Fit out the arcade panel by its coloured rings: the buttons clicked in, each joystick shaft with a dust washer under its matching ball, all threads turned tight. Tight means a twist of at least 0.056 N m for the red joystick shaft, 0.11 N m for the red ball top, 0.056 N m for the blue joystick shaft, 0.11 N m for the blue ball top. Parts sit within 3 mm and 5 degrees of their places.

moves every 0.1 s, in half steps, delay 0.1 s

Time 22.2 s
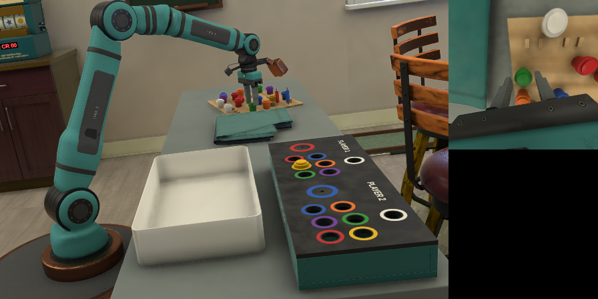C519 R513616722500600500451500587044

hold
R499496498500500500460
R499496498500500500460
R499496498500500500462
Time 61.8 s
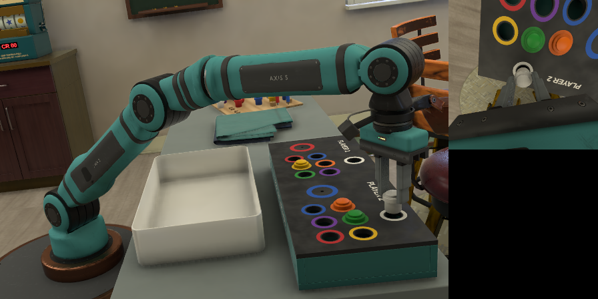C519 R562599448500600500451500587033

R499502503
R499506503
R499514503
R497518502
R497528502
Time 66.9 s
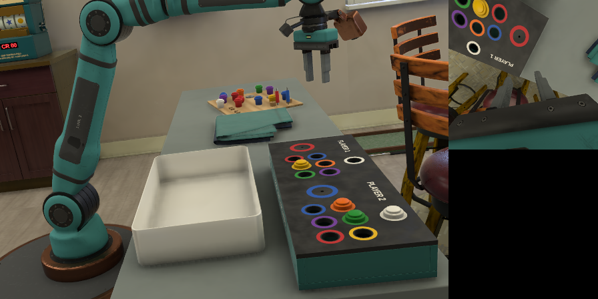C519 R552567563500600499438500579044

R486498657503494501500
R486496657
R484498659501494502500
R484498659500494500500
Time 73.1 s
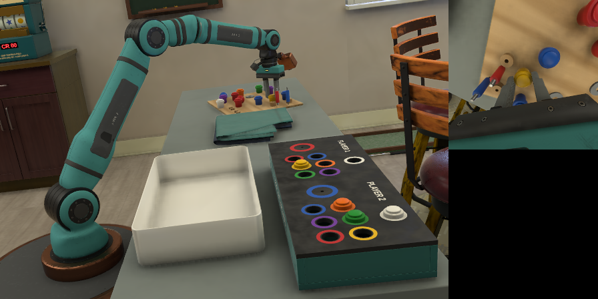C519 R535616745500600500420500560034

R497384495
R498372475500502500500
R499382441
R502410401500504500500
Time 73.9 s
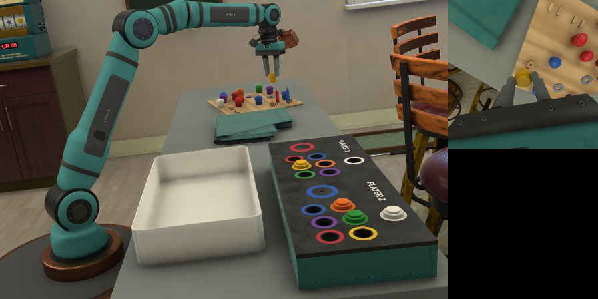C519 R536591725500600500421500562034

R502496346500504500500
R501496344500506500500
R501496344
R501496344500506500500
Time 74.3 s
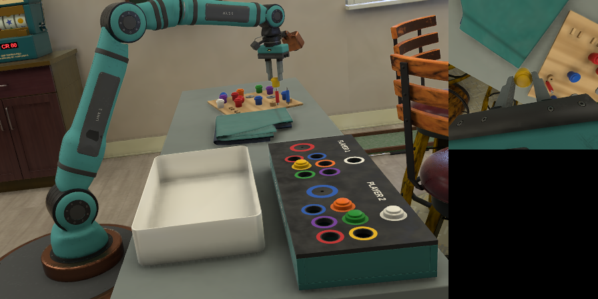C519 R537590701500600501423499564034

R503498343
R503496343497504499500
R503496343497504499500
R501496344497506499500
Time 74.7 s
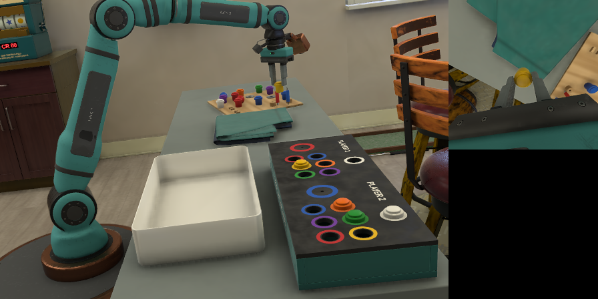C519 R537591677500600501424499565034

R501496344
R502498346500506500500
R502498346
R502496346500504500500
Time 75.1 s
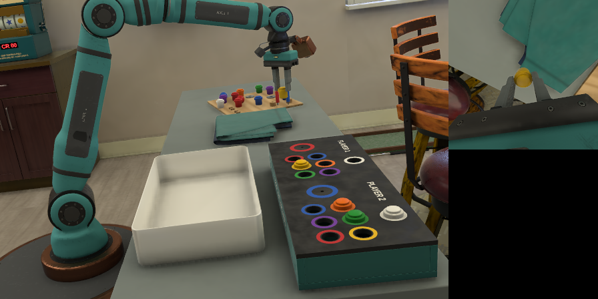C519 R538590653500600500426500568034

R502498346500504500500
R502496346497506499500
R502496346
R501496344497506499500
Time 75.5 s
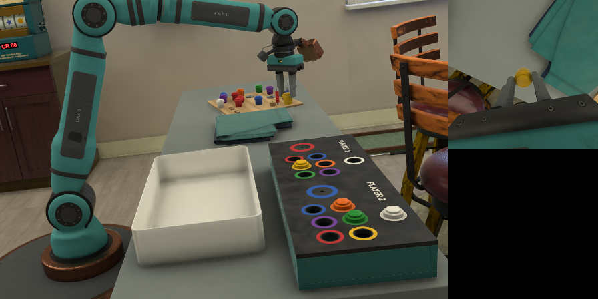C519 R539590629500600501428499570034

R502498346
R502498346500504500500
R502498346500504500500
R500498347500506500500
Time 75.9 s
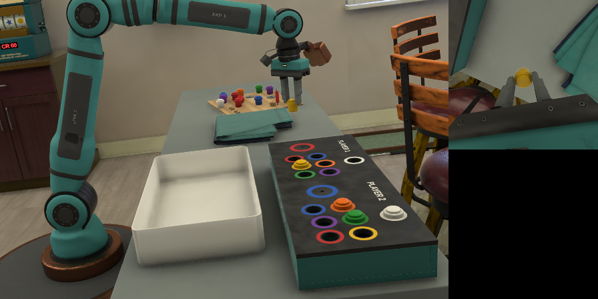C519 R540590605500600500430500571034

R500498347
R500498347497506499500
R502496346
R502496346497504499500
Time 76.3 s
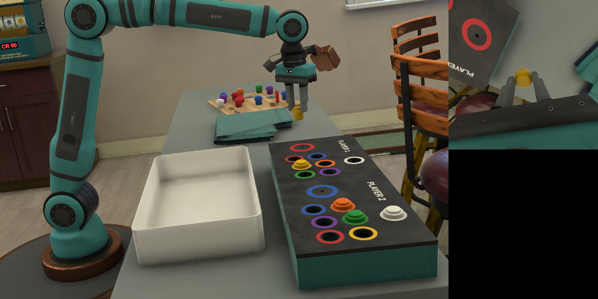C519 R541590581500600501432499573034

R502496346498504501500
R501496349500506500500
R501498349
R501498349500506500500
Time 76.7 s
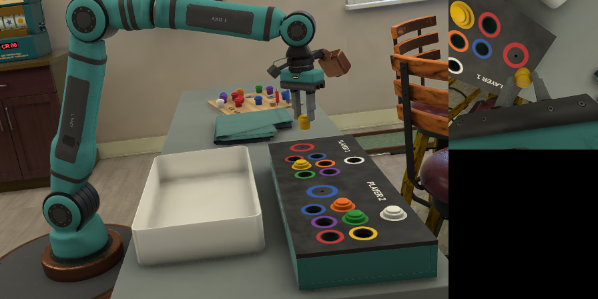C519 R541590557500600501434499575034

R500496347497504499500
R500496347497504499500
R500498347497504499500
R501496349498506501500
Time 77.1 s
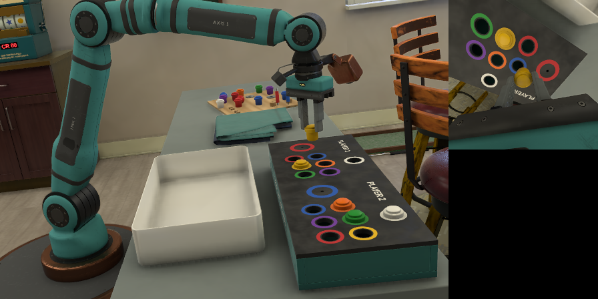C519 R542590533500600501436499576034

R501498349
R501496349498506501500
R501498349
R502496346499504498500
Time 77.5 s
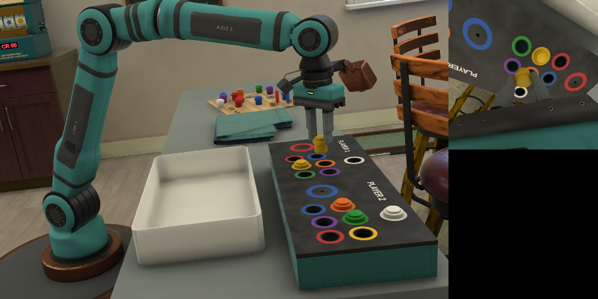C519 R543590509499600500438499578034

R500496347499504498500
R500498347499506498500
R501498349
R501498349498506501500
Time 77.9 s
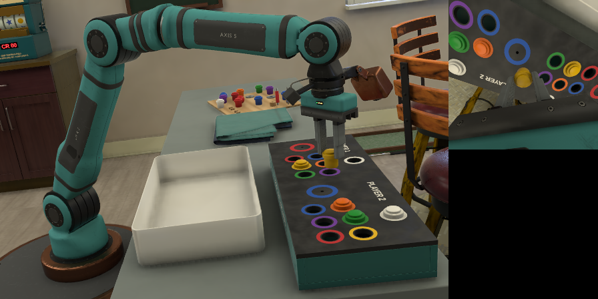C519 R544590485500600501440500580034

R501498349
R500496347498504501500
R501498349500504500500
R501504349499504498500
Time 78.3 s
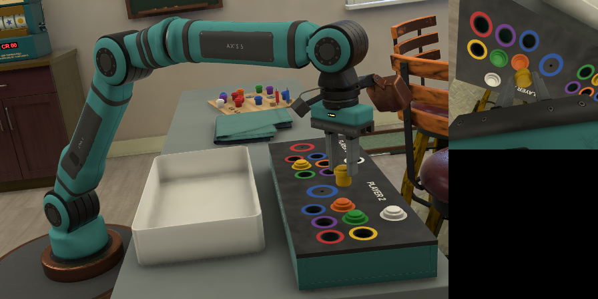C519 R545590461499600500442499581034

R502516353500506500500
R500530376
R499544410498506501500
R498544449
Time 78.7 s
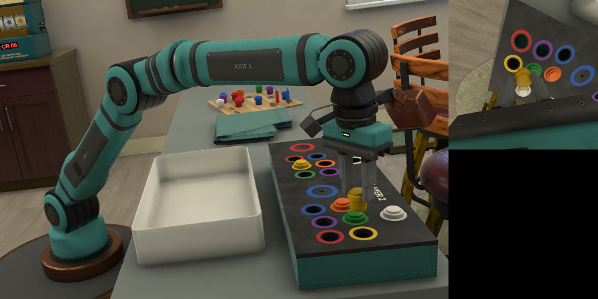C519 R545593439500600501444499583034

R497528478
hold
R497502499
hold
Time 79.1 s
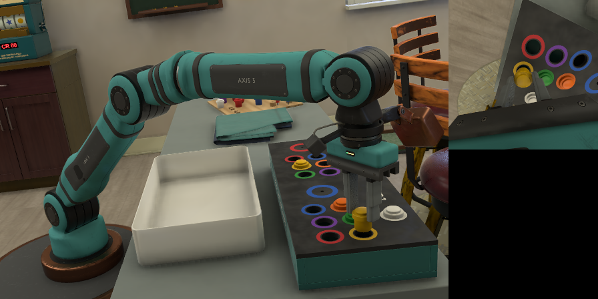C519 R545598434499600500445500584034

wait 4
R498496504
R497496507
hold
hold
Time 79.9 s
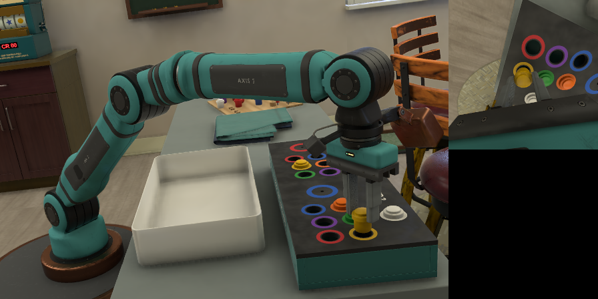C519 R545599435499600500445500584034

hold
hold
R498500501
R499506498
R499512498
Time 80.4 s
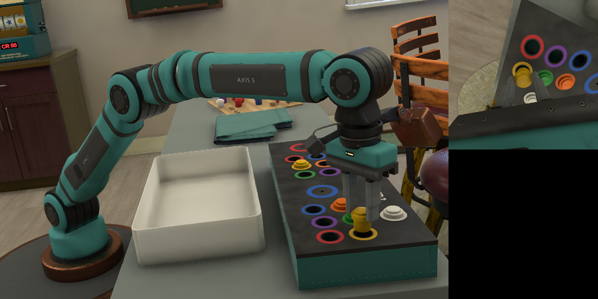C519 R545599435499600500445500584034

R497518499
R498528501
R497536502
R497544502
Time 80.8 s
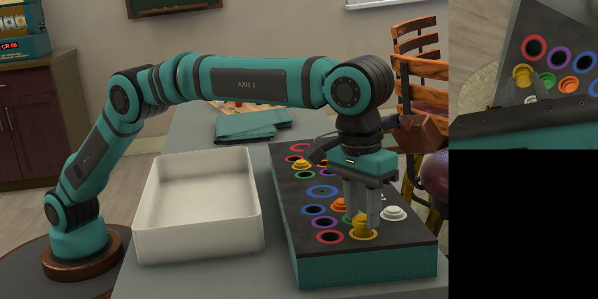C519 R545602435499600500445500584034

R498544501
R497538502
R498536504
R498538504
